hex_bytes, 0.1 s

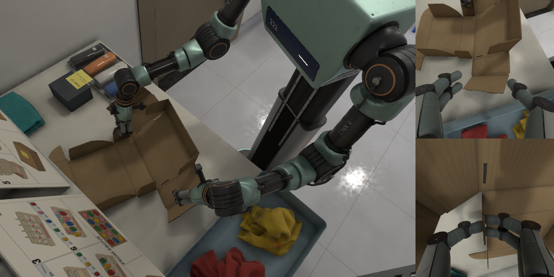R -206 1022 614, -16 96 -22, 49 -12 -86, 0, tips 0 -9 129, 12 6 129, -12 6 130. L 64 874 336, -28 87 41, 88 6 47, 80, tips 0 49 146, 12 -48 146, -12 -48 146. Base. Camera 1080, 11 86 51, 99 -12 0

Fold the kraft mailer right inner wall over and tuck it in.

7F97F080A8218067E3FFF8008008008008008008008008008048018018008008005D8800800800800800800800800800800800800
